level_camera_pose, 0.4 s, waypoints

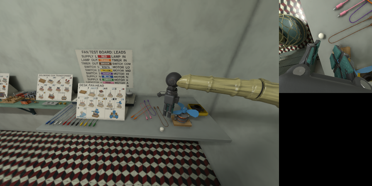R 195 405 504, 1 100 0, 55 -1 83, 42. Base. Camera 559, 0 46 89, 100 0 0
R549601376501600500555499583042 B500500500

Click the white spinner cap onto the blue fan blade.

R541627373500600500555500583042
